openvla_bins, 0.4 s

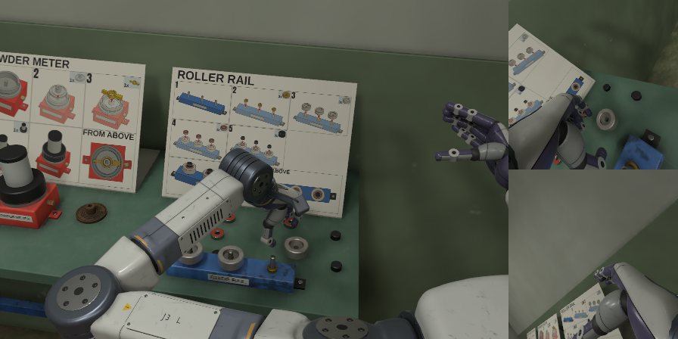R 338 -66 918, -94 -24 25, 35 -75 56, 96, tips 15 -12 123, 21 106 124, 4 106 125, -13 107 122, -28 104 102. L 58 128 1043, -2 82 57, -62 44 -65, 39, tips 15 -10 116, 15 -84 118, 7 -43 73, -10 -41 64, -21 -40 57. Base. Camera 1640, 2 -82 -57

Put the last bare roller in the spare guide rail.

128 128 128 128 128 128 255 128 128 128 128 128 128 128 128 128 128 128 128 128 128 128 148 134 146 127 138 135 105 128 128 128 128 128 128 127 128 129 128 128 129 128 128 129 128 128 128
